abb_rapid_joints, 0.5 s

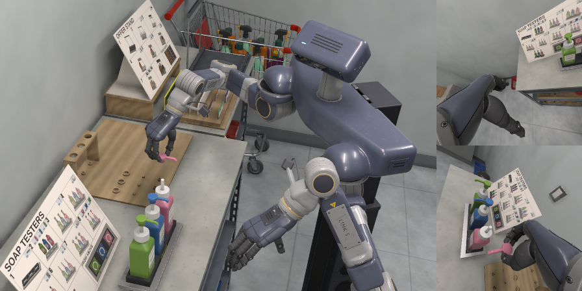R joints 70 83 -70 118 79 -76 21, 437 -213 261, 0 0 -100, 90 43 0, 21, tips 15 28 124, 23 63 125, 6 64 125, -10 43 56, -22 41 51. L joints 80 81 -31 116 87 -115 26, 349 350 381, 0 0 -100, -100 0 0, 96, tips 15 12 123, 21 -106 124, 4 -106 125, -13 -107 122, -28 -104 102. Torso joints 639. Base. Camera 745 1159 1286, -27 -77 -57, -95 29 6
T_ROB_R: MoveAbsJ [70.0,82.6,-70.5,118.3,78.9,-76.2,21.3], vmax, fine, tool0;
T_ROB_R: g_MoveTo 21.1;
T_ROB_R: Set_thumb [14.8,27.5,123.9];
T_ROB_R: Set_index [23.4,62.9,124.9];
T_ROB_R: Set_middle [5.6,64.3,124.7];
T_ROB_R: Set_ring [-10.2,42.8,56.2];
T_ROB_R: Set_little [-21.8,41.4,51.1];
T_ROB_L: MoveAbsJ [79.7,80.8,-30.9,116.3,86.8,-115.1,25.7], vmax, fine, tool0;
T_ROB_L: g_MoveTo 96.0;
T_ROB_L: Set_thumb [15.0,12.0,123.1];
T_ROB_L: Set_index [21.1,-105.7,124.2];
T_ROB_L: Set_middle [4.0,-106.2,125.3];
T_ROB_L: Set_ring [-12.6,-106.9,121.5];
T_ROB_L: Set_little [-28.2,-104.4,102.2];
Set_torso [639.1];
Set_base [0.0,0.0,0.0];

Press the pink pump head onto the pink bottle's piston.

T_ROB_R: MoveAbsJ [55.5,86.8,-72.0,116.7,73.6,-77.0,35.5], vmax, fine, tool0;
T_ROB_R: g_MoveTo 6.1;
T_ROB_R: Set_thumb [16.7,46.1,118.1];
T_ROB_R: Set_index [22.5,54.2,122.1];
T_ROB_R: Set_middle [5.5,55.6,121.1];
T_ROB_R: Set_ring [-10.6,42.3,55.7];
T_ROB_R: Set_little [-21.4,41.4,51.0];
T_ROB_L: MoveAbsJ [79.8,80.6,-30.9,116.6,86.8,-115.1,25.8], vmax, fine, tool0;
Set_torso [640.5];
Set_base [0.1,0.0,0.0];
